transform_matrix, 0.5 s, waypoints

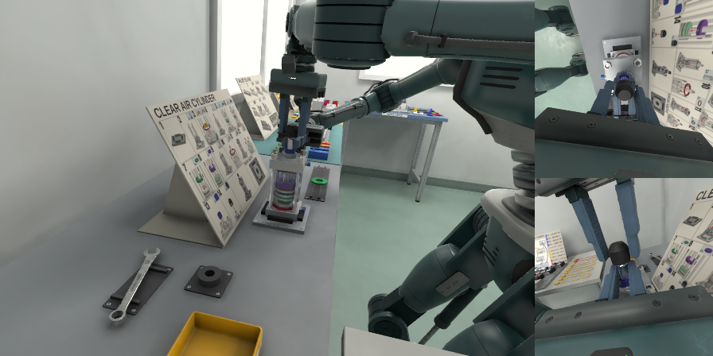R 448 -68 966, 12 99 -1, 99 -12 0, 15. L 447 -64 999, 1 0 -100, 93 -36 1, 36. Base. Camera 376 608 1143, 16 -92 -37, -98 -20 7
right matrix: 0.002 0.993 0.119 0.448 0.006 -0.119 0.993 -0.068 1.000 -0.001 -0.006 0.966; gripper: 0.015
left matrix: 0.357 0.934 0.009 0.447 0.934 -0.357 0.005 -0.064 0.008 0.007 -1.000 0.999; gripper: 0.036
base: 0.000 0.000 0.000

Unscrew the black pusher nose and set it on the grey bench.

right matrix: 0.001 0.993 0.118 0.447 0.004 -0.118 0.993 -0.068 1.000 -0.001 -0.004 0.967; gripper: 0.000
left matrix: 1.000 0.021 0.015 0.447 0.021 -1.000 0.002 -0.064 0.015 -0.002 -1.000 1.000
